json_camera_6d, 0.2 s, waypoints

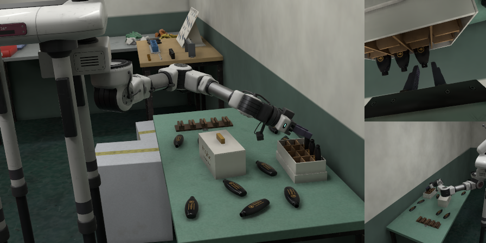R 420 39 1613, 89 40 23, -10 -31 94, 30. Base. Camera 708, -6 -94 -33
{"arm": {"position": [0.420, 0.039, 1.613], "rotation": [-0.453, 0.859, 0.238, -0.100, -0.314, 0.944], "gripper": 0.030}, "base": [0.000, 0.000, 0.000]}

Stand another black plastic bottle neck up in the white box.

{"arm": {"position": [0.418, 0.035, 1.611], "rotation": [-0.454, 0.858, 0.239, -0.100, -0.316, 0.944], "gripper": 0.030}, "base": [0.000, 0.000, 0.000]}
